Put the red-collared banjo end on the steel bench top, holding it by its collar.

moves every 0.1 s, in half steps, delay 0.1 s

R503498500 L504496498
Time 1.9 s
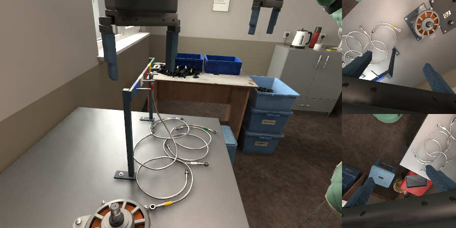C528 R584510437500600500420500439110e692476499 L491523339500600500420500439110e532487221

R501498498499500502500
R495500496495502503500
R487502494488506505500 L503498500
R478506491481508507496
R468510488474510512500
R459512486468514515493
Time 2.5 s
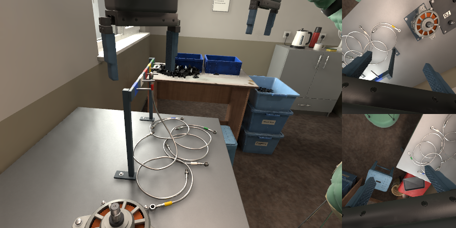C528 R580511436497600492418493443106e691479501 L491523339500600500420500439110e532487221

R451514481461518517500e483554525
R445518478457518518491e483564528
R443518477456520520500e482572529
R442520475454520519490e482578529
R442520475454520519500
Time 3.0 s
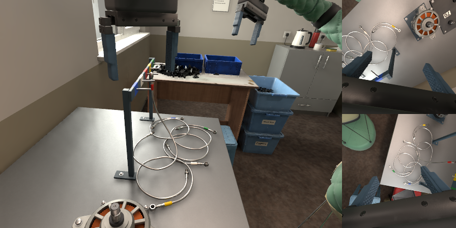C528 R566516431479589461414464463090e689493508 L491523339500600500420500439110e532487221

R443522474454522519490
R443522474453522520500
R443522474453522520489
R445524475454522519500e484586518
R449524474454522519492
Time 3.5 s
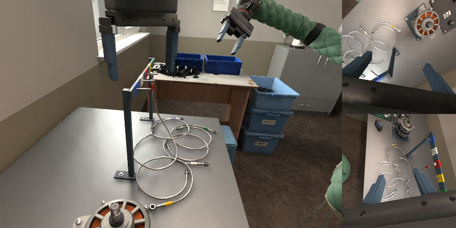C528 R550522425456562435419442500059e685515514 L491523339500600500420500439110e532487221

R450524475456524520500
R449526476456524520494
R449528476454524519500
R450530475454524519497
R453528475456524520500
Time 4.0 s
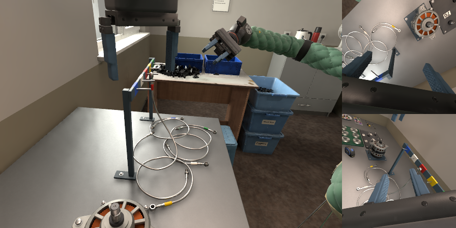C528 R535529419434525429433438541045e682535517 L491523339500600500420500439110e532487221

R453530475456524520500
R456530477457524518500
R456534477456524520500
R458534481456526520500e436588476
R458538481457526518500e434614469
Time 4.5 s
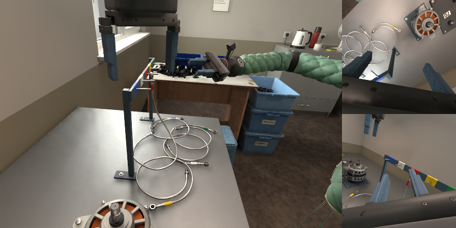C528 R522538413419486443455451575042e672549515 L491523339500600500420500439110e532487221

R458536484457526518500e429630456
R458536484459526520500
R461536484459524520500
R464532487463522518500
R468530491467520516500
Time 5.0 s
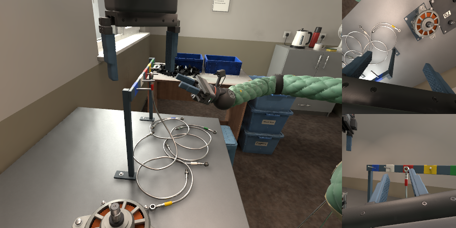C528 R510548409414456473481479596042e655581503 L491523339500600500420500439110e532487221

R474522496474518514500
R480514498482514511500
R487508499488508508500 L504496501
R494502500492504503500
R500500500496502502500e489504491
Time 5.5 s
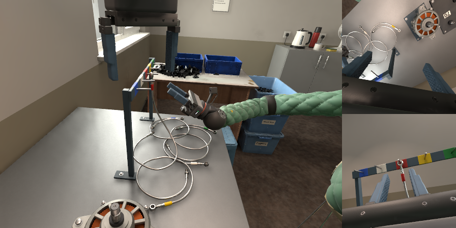C528 R503554408418443496496499600042e645604489 L491523339500600500420500439110e532487221

Re494496498
R503496500
hold
hold
hold
R506492500
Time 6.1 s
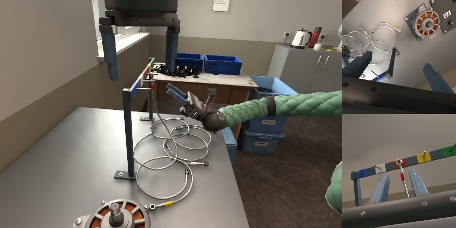C528 R503555408418443498497500600042e644604488 L491523339500600500420500439110e532487221

L504496498
hold
hold
hold
R496496499501500498497
R484496500501500498491
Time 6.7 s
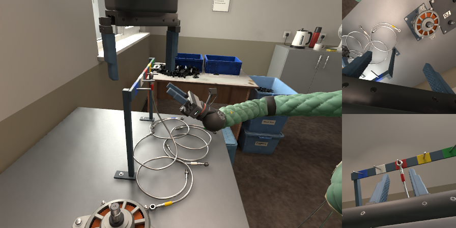C528 R503554408418443497497500600042e644604488 L491523339500600500420500439110e532487221

R470494500500498497500
R460496500498496496494
R456494499501496496500
R459494498501498496497
R470494500
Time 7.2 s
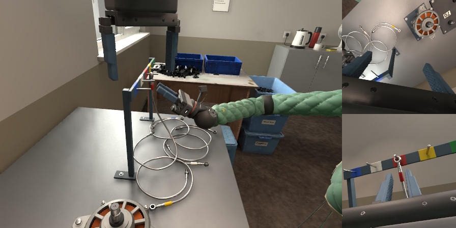C528 R493554408416445495494500600024e639601486 L491523339500600500420500439110e532487221

R482494500500498497500
R492494501
R499496502500500500500
R503498500
R503496500500500500476
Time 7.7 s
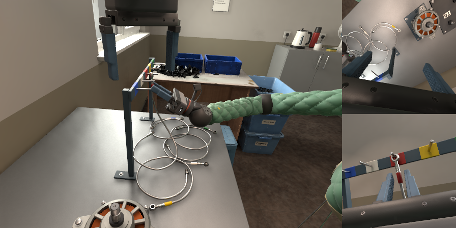C528 R489553408416447495494500600024e636599485 L491523339500600500420500439110e532487221

R503496500
hold
hold
hold
hold
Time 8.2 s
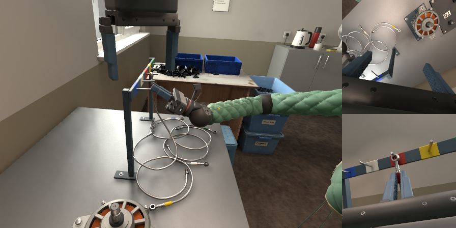C528 R489553408416447495494500600008e636599485 L491523339500600500420500439110e532487221

Re497512492
Re500538479
Re503562466
Re504570459 L503496500
Re503568457
Re501566453
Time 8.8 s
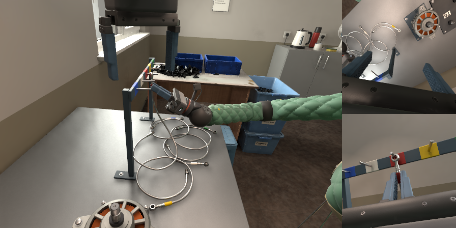C528 R488553408415447494493500600008e637609480 L491523339500600500420500439110e532487221

Re501566450
Re501562448
Re501560445
Re501556445
Re499554443
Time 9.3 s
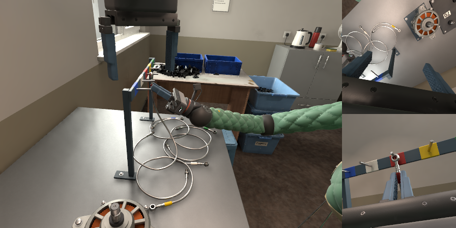C528 R488553408415447494493500600008e639625469 L491523339500600500420500439110e532487221

Re498552442
R508496499e499540456
R518494497e503520481
R530492497
R537492498
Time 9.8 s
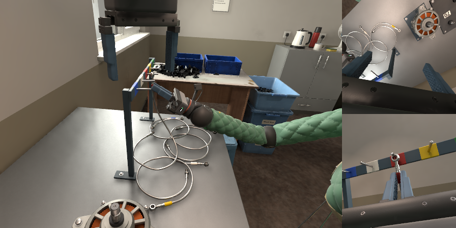C528 R490553408415447495494500600008e640635459 L491523339500600500420500439110e532487221

R542492497
R545494494
R533510489501502496500
R507538483503504484500
R477562477505508473500
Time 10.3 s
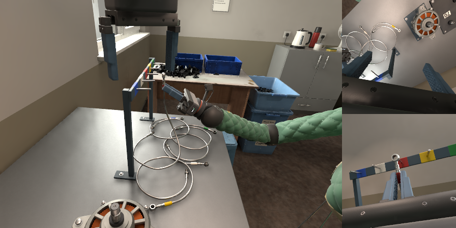C528 R499554407415448495494500600008e646635465 L491523339500600500420500439110e532487221

R455578476506508463500
R440584474507506456500
R433584476507504447500
R433582479506502444500
R435576483504498445500
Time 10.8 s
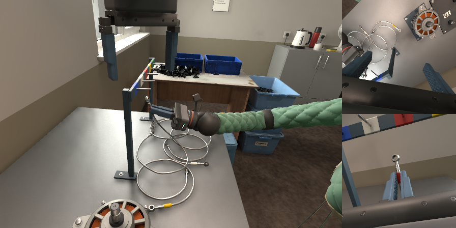C528 R486574401402479498499496600008e637615476 L491523339500600500420500439110e532487221

R432570483502494446500
R431566482502490443500
R432564486502488446500
R437556487501484450500e425352474
R440552490500484455500e429364459
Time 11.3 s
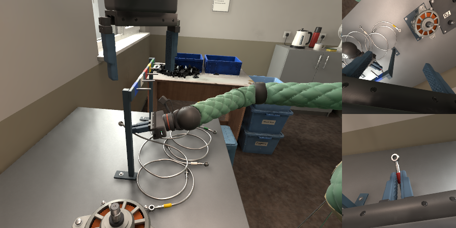C528 R467594397404528493491495599008e619578480 L491523339500600500420500439110e532487221

R443544492502484459500e431372445
R444538494502484464500e433408433
R450534493501484469500e443450431
R450532493501486472500e447492427
R459520496502490480500e458518436
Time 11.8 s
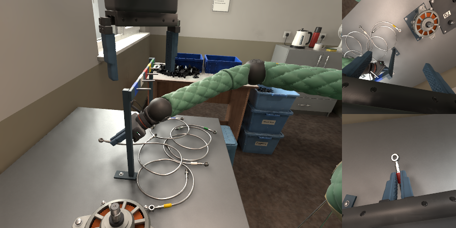C528 R451607395422559480475500597008e603551467 L491523339500600500420500439110e532487221

R470516495501494490500
R486506498500498497500
hold
hold
hold
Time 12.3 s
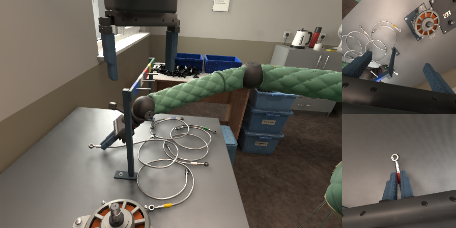C528 R443611394429567476470503595009e597553459 L491523339500600500420500439110e532487221

R503498500
hold
R503500500
R503504500
R503506500
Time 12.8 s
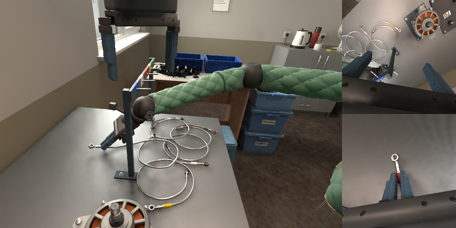C528 R443612394429567476470502595009e597554459 L491523339500600500420500439110e532487221

R503504500
R504504498
R504506498
R504496498
hold
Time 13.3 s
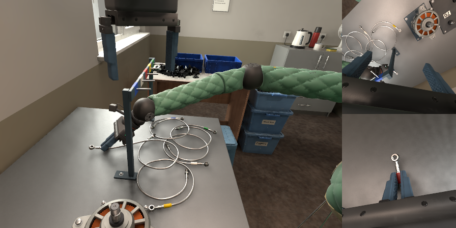C528 R443613394429566476470502595009e597555459 L491522339500600500420500439110e532487221

hold
hold
R503496500
hold
R503496500500500500511
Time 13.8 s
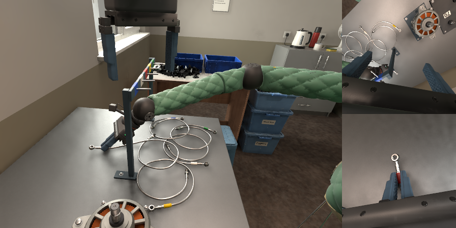C528 R443613394429567476470502595009e597555459 L491523339500600500420500439110e532487221

hold
R504494498500500500515
hold
R503494500
hold
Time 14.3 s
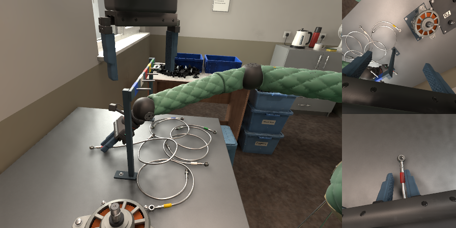C528 R443613394430567476470503595024e597554459 L491523339500600500420500439110e532487221

R506490500
R509480502
R518466510502500501503
R534454522
R555450538
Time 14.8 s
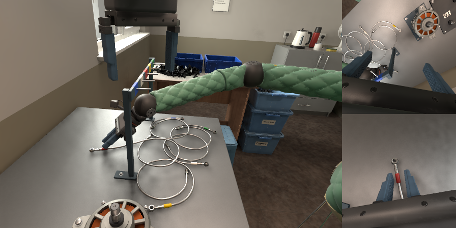C528 R446608396429567477470502596025e598552461 L491523339500600500420500439110e532487221

R571454552e548474566 Le488506508
R578462560e554478569
R573472556e555484562
R560482544
R543488530
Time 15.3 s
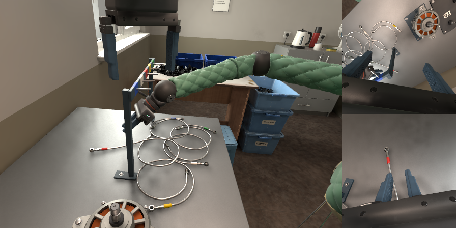C528 R463599409429566477470502596027e612544478 L491523339500600500420500439110e532487221

R526494515498498499500
hold
hold
hold
hold
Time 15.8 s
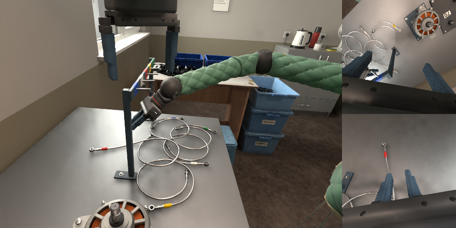C528 R467599412429567476470503595027e618543484 L491523339500600500420500439110e532488221

hold
R503496500
hold
hold
hold
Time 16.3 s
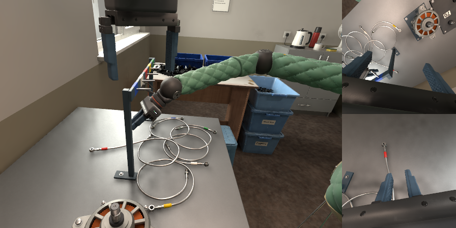C528 R467598412430567476470502595027e618543484 L491523339500600500420500439110e532488221

hold
hold
hold
hold
hold
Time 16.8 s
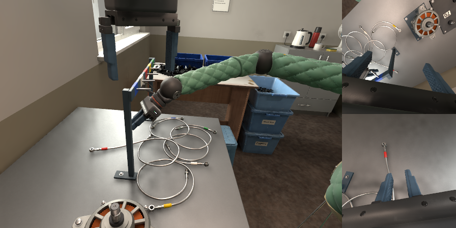C528 R467598412430567476470502595027e618543484 L491523339500600500420500439110e532488221

done
